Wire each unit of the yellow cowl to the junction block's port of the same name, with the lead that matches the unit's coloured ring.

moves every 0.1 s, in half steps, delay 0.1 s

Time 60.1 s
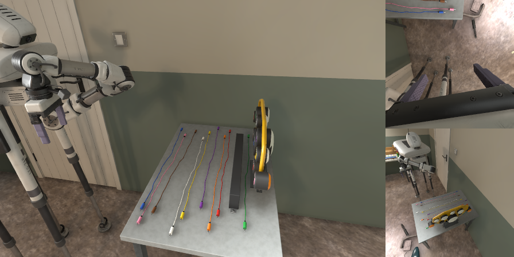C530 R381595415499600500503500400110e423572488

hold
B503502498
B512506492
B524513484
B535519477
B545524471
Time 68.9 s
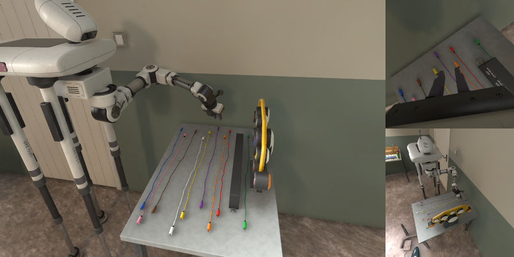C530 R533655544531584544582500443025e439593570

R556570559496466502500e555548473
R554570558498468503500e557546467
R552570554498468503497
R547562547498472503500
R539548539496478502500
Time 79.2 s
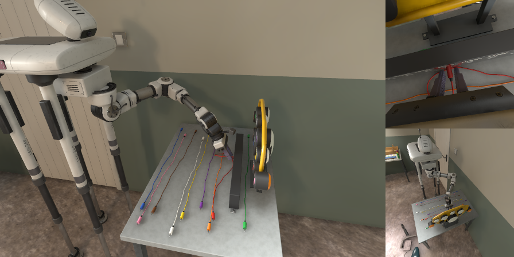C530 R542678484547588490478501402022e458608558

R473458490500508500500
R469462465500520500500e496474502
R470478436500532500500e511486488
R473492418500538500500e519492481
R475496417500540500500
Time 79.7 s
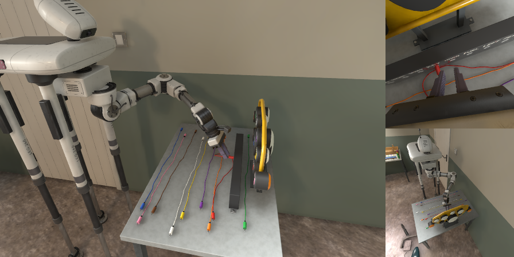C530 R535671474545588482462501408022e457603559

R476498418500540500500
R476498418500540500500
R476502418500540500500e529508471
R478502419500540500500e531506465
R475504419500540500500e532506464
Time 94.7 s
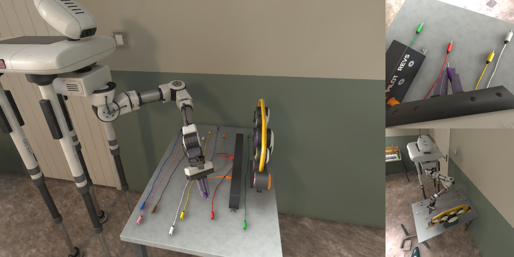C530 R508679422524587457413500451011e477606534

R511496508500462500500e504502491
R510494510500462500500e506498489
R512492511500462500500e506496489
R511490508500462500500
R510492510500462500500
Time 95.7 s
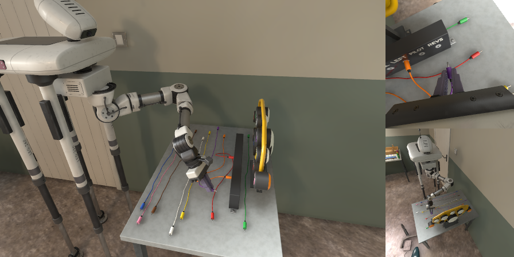C530 R514675427546587483464501407011e481607525

R538514499500476500500e510510473
R538522496e509514482
R528518496500498500500e504510488
hold
R503500500
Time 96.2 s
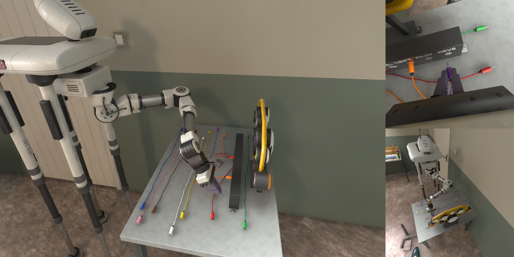C530 R522678426548587490478501403011e482609521

hold
hold
hold
hold
R506500495
R516500489500498500500
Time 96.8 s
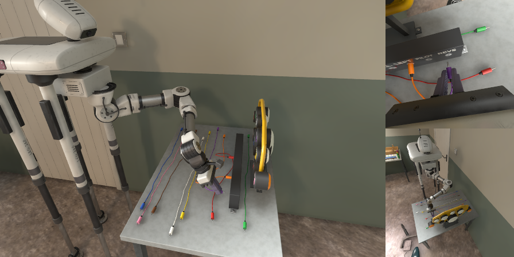C530 R522678426548587490478501403011e482609520

R517500487
R513500492
R514498495
R518498496
R521500495
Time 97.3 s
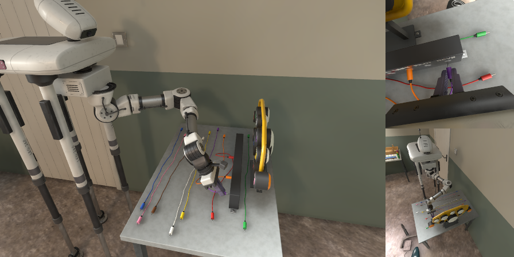C530 R526678424548587490478501402011e483610518

R524500495
R524500495
R522500497
R522502497
hold
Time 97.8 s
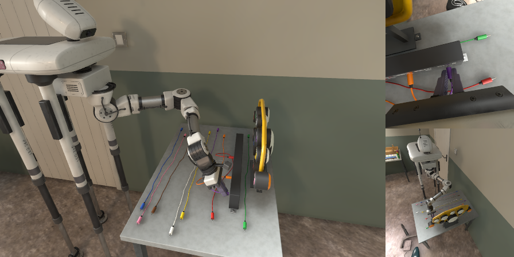C530 R528678423547588491478501402011e483610516

hold
hold
hold
hold
R508500499498500496510
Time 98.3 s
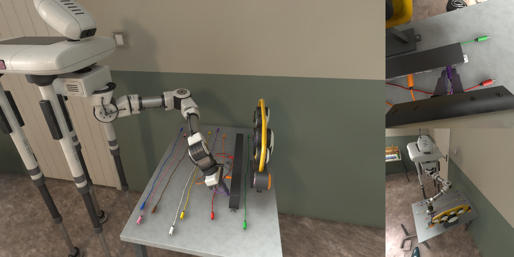C530 R529678423547588491478501402011e483610516

R503500500498500496511e499492504
R502500501e502494504
hold
hold
R497498500
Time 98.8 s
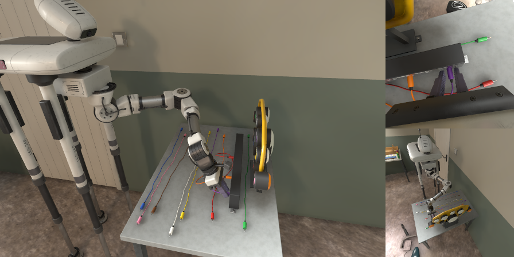C530 R530678423548587490478501402022e483610517

R488480506
R479460519500496500500
R481460553500484500500e487474538
R484476585500472500500e480476555
R491490606500466500500e473488567
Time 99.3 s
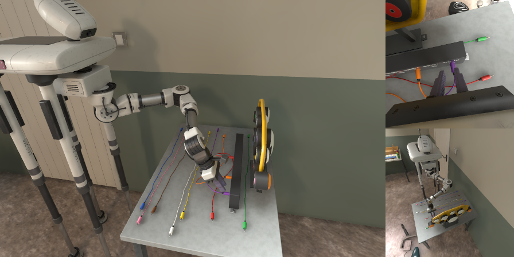C530 R526672431549587493486501401022e481605525

R493496610500464500500e470494567
R495500611502464501500e468494563
R497500612502462501500e465492564
R497502612500462500500e462494561
R495500611500464500500e460496557
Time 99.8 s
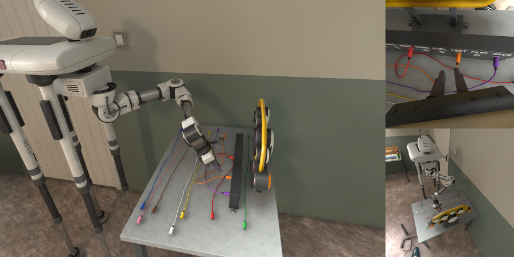C530 R525671457549587508515501401022e474604539

R492502611502464501500e458498556
R493502610502464501500e458500553
R495506611500462500500e456496549
R495508611500462500500e455496547
R492506611500464500500e453500543
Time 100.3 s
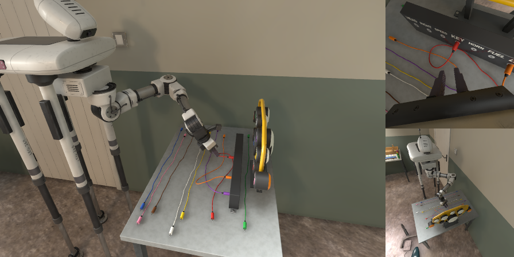C530 R523671486544587524547501412022e463603554

R493506610500464500500e453502543
R492510608502464501500e457506538
R493508610502462501500e455500537
R491512610500462500500e457504531
R493512610500464500500e455504531
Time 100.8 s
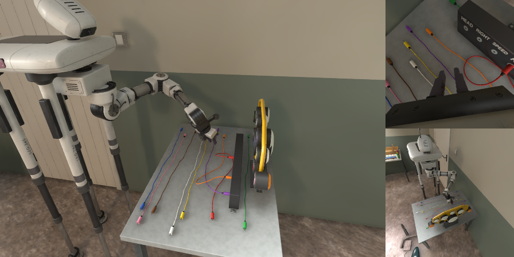C530 R521674517532587538576501435022e448604567

R492510608500464500500e457502528
R492512608500464500500e465506521
R492510608500464500500
R491512606502464501500
R492510591502468501500
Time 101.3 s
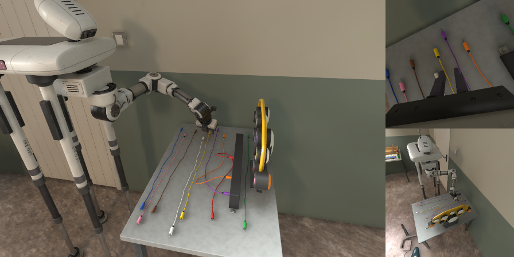C530 R520676543519587546591501460022e440605572

R494508572500474500500e484504508
R497504545
R500500517500494500500
R500500503
hold
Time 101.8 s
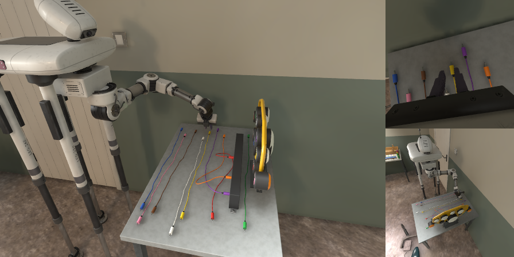C530 R519678559510587549597501478022e436607574

hold
R503516502
R508532506501502498500
R508538506
R505536504500500500495
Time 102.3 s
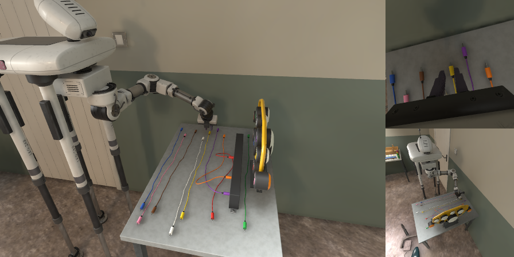C530 R520681560510587549597501478022e436609574

R502530501500500500500e504510498
R502526501
R500516500
hold
hold
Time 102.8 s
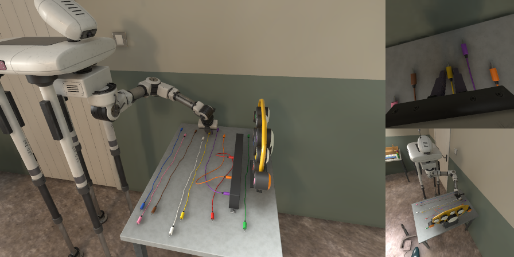C530 R520688560511586549597501477017e438612573

R500504500500500500483
hold
hold
hold
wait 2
R499478494498502499500
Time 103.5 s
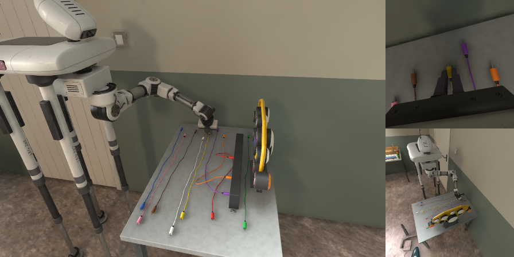C530 R520688560510586550597501477011e438612573

R501452486498508499500
R501440471500520500500
R501450456502532501500e493462502
R502468447500538500500e494468501
R504482448500538500500
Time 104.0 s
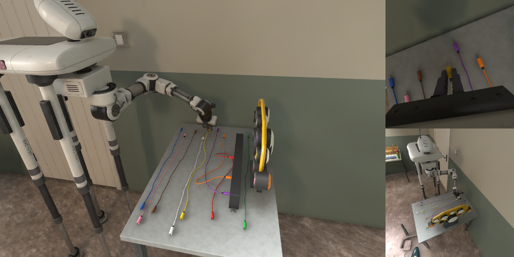C530 R520677553519586547592501461011e436606574

R504490451500538500500
R505490449500540500500
R503490445500540500500
R503490442500538500500e501488498
R504492438500538500500e505488496
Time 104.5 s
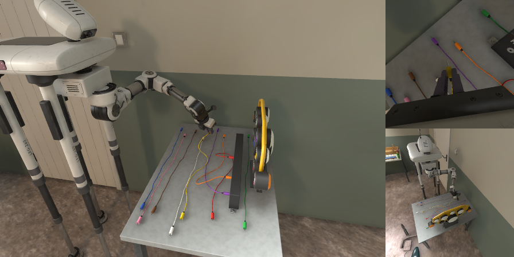C530 R521674538535586536570501429011e434602575

R503494432497540500500e505492496
R503494425497540500500e508496496
R504494421500538500500e520498490
R504498411500538500500e527500487
R504500401500540500500e537502480
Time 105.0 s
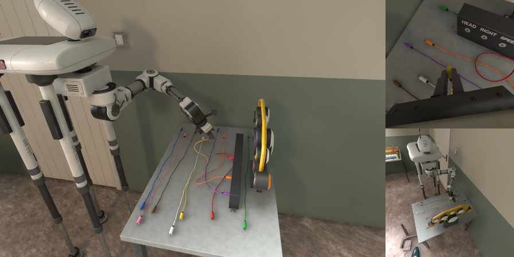C530 R522673520544587523545501410011e436601573

R503502392500540500500e542500477
R503502388498538499500e550504470
R503502385498538499500e552506466
R503502385500540500500e555506463
R502504387500540500500e554508460
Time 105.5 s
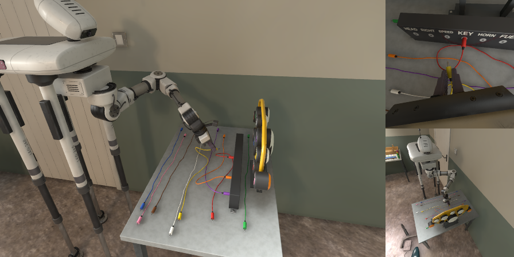C530 R522673491550587505510500401011e448601566

R505504389500538500500e554508458
R513510395500534500500e555512453
R522516409500530500500e550516450
R534522438498518499500e540516460
R538524469498508499500
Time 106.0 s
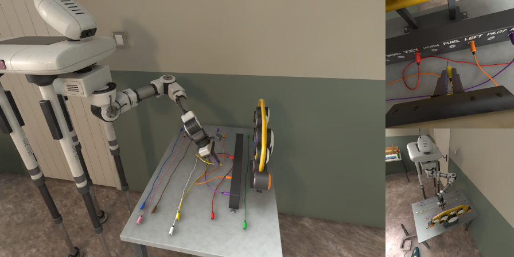C530 R526676465549587491479501402011e463604554

R527514490
R510510497
hold
hold
hold
R502500501
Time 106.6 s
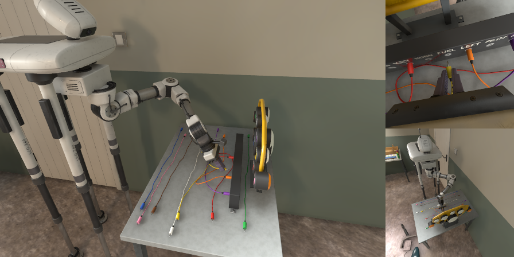C530 R530679462549587489478500403011e466607550

hold
hold
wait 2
R506498495502500501500
R513498490
R514498488
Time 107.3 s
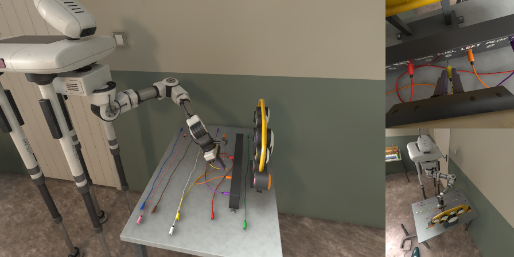C530 R532678462548587490478501402011e467606548

R513500492
R515500496
R518500496
R521500495
R524500495
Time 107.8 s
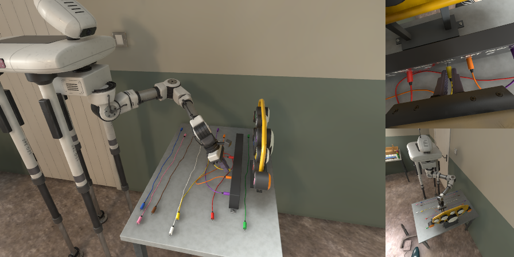C530 R535678460548587490478501403011e469607546

R521500495
R521500495
R517500497
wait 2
R508500499500500497510
R503500500500500497511e499494502
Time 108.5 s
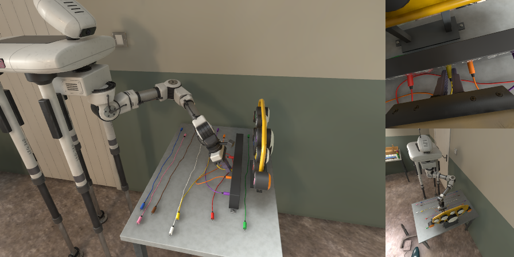C530 R537678460547588490478501402011e470607545

R500500500
hold
hold
R497496500
R484478498500504500500
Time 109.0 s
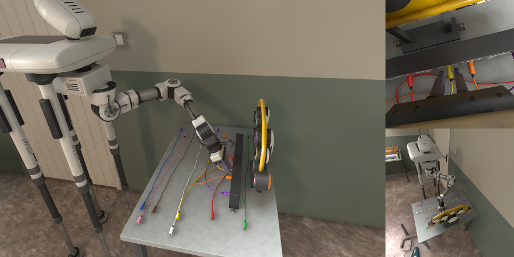C530 R537678459548587490478501402022e470607545

R469458492500508500500
R456460472500520500500
R447476451500532500500e498478499
R446490438500538500500
R450496436500540500500
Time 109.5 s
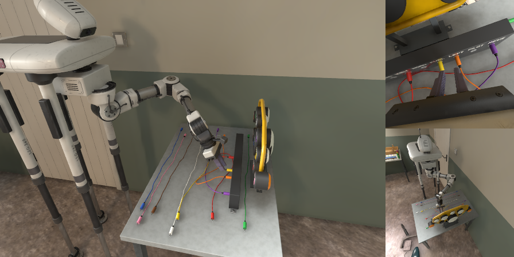C530 R528671454546587483465501406022e468602547

R452500434500540500500
R450502436500540500500e513500482
R449502435500540500500e514496481
R449502438500540500500e514498481
R449504438499540502500e515502476
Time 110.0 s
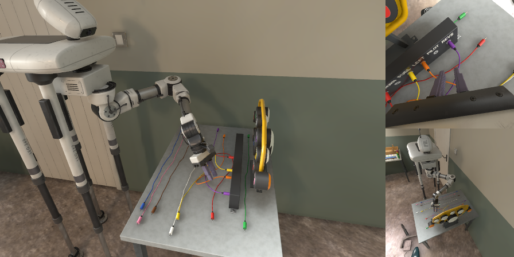C530 R515671437537587468434501425022e471602542

R449504438499540502500
R449504438500540500500
R449504438500540500500
R448508439500538500500e520506463
R448508439500538500500e521502458
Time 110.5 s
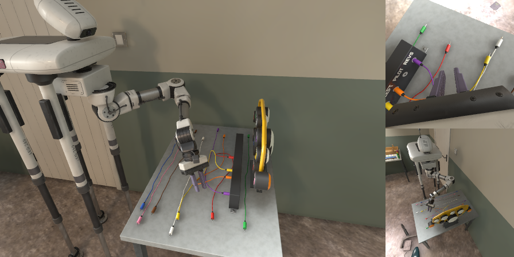C530 R501672421523587457411500454022e476603535

R448510439500540500500e521506458
R448510439499540502500e520514453
R448512439499540502500e520514450
R450514440500540500500
R450512440498538499500
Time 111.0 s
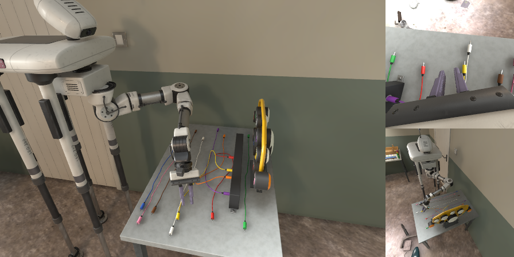C530 R486675404503587451400500492022e482606520

R448514442500538500500
R455510449500534500500
R463508460500528500500
R478504476500516500500
Re502498487
